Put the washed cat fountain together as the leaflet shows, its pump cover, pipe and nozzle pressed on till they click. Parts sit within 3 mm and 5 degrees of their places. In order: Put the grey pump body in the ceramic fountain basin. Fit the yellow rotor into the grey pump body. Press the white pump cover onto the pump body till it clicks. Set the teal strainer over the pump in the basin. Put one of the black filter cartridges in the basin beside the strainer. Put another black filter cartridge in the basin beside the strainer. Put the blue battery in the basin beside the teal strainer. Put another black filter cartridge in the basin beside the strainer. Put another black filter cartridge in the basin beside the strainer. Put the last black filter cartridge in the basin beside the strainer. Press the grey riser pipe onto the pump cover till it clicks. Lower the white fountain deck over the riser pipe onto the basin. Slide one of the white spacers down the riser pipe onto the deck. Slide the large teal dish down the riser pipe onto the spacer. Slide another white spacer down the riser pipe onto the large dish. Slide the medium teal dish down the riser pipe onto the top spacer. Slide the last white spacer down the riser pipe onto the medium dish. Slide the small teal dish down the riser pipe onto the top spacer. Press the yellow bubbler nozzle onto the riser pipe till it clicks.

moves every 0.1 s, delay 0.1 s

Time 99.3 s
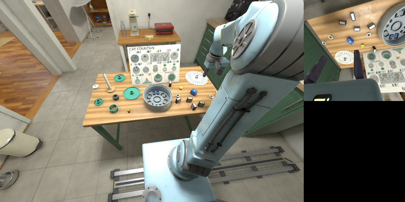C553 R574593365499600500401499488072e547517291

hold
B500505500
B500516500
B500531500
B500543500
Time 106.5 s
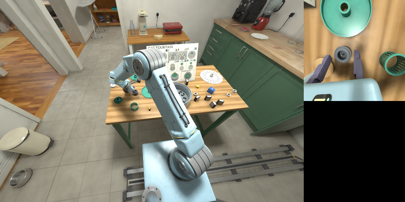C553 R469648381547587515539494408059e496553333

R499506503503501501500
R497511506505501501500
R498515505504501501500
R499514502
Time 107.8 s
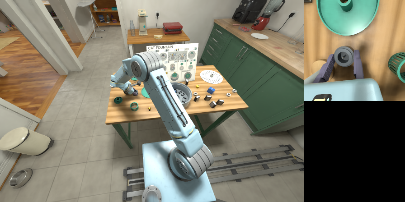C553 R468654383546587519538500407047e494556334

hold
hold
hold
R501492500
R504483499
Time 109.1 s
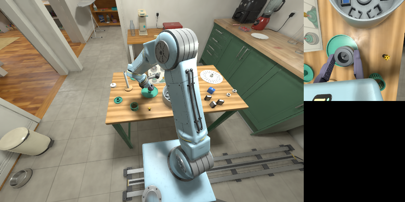C553 R506632377549586513526499404047e519533321

R558486490500506500500
R558489491500506500500
R556496491500505500500
R553504491500505500500
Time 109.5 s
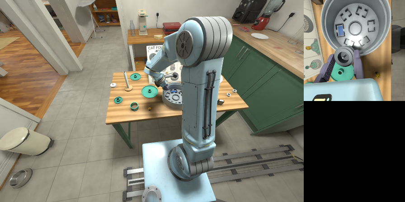C553 R531627373549587509518500402047e530526313

R545518492500504499500
R533530494500503499500
R520535497
R508532499500501500500
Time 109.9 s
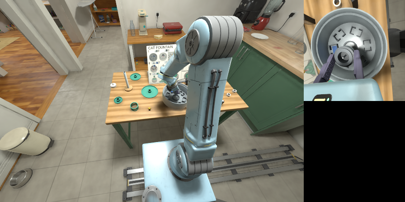C553 R547639370551586506513499401047e534529318

R502523499
R500515500
R500507500
hold
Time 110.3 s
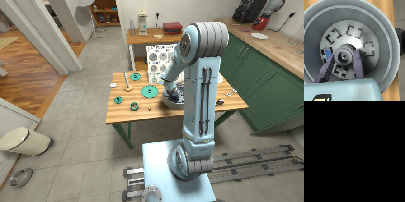C553 R547646370551586506513499401047e533532324

hold
hold
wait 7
R500503502
R500505503
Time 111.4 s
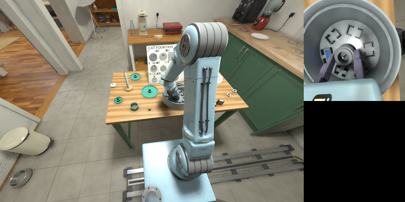C553 R547646370551586506513499401047e533533324

R500506502
R500505501
R500505500
R500506500
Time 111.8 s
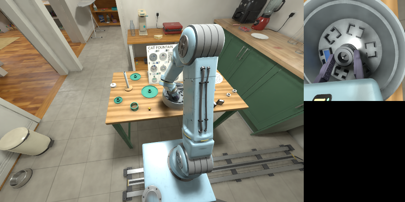C553 R548649371551586506513499401047e532534326

R500507500
R500508500
R500505500
hold
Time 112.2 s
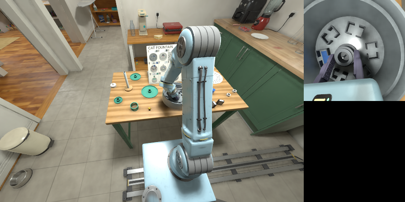C553 R548652371551586506513500401047e532536328

hold
R500501500499500500510
R500501500499500500508
hold
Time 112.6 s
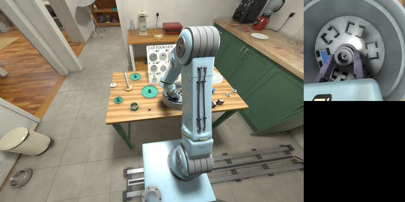C553 R548652370551586506513499401057e532536329

hold
hold
hold
R498492499
R494482498
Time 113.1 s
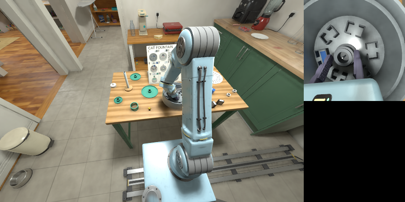C553 R547652370551586505513499401055e532535327

R488468496
R481458496500501501476
R470458491500504503500
R460467485500508505500
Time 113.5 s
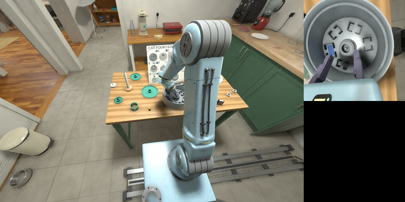C553 R541636369550587505511499401050e532527315

R451485478500513509500
R445502472500517512500
R443514469500519513500
R444520469501519513500
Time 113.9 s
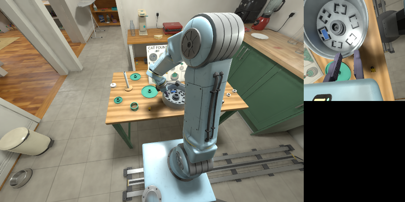C553 R518631358537593497491500400031e528525310

R451522473502518512500
R456522476503516511500
R467521482502512508500e491505509
R479519487501508505500
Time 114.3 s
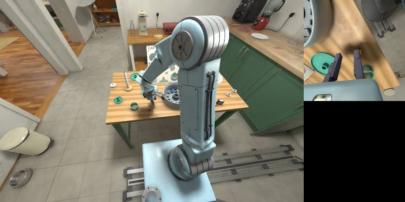C553 R496641346519598493465500406031e523527313

R490517494501504503500
R496514497
R500508500
hold
